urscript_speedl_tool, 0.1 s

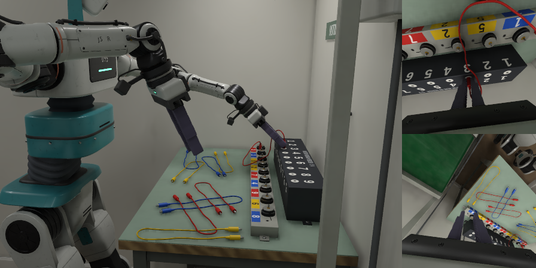R -16 220 824, 40 90 16, -37 0 93, 26. L 309 351 1374, 71 70 -9, 13 0 99, 11. Base. Camera 1251, 0 22 97, 100 -1 0

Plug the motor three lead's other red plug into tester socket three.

speedl(in_tool([0.000, 0.000, 0.000, 0.00, 0.00, 0.00]), a=5) # right
rq_move(203) # right
speedl(in_tool([-0.012, 0.000, -0.002, 0.00, 0.22, 0.01]), a=5) # left
rq_move(255) # left
set_base([0.000, 0.000, 0.00])
